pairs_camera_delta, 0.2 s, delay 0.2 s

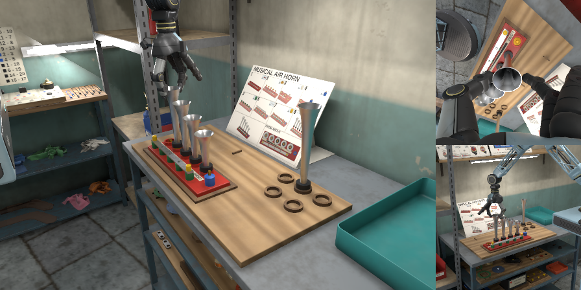R -150 -186 1044, 4 91 41, 47 -38 80, 59, tips 0 -42 176, 30 122 159, 0 40 178, -30 125 157. Base. Camera 523, -4 -91 -42

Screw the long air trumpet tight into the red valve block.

position x=-2 y=-1 z=+1 rotation rx=-1.6 ry=-42.4 rz=-19.4 grip=-1 thumb thumb_x=+0 thumb_y=+0 thumb_z=+0 index index_x=+0 index_y=+3 index_z=-3 middle middle_x=+0 middle_y=+0 middle_z=+0 ring ring_x=+0 ring_y=+0 ring_z=+0
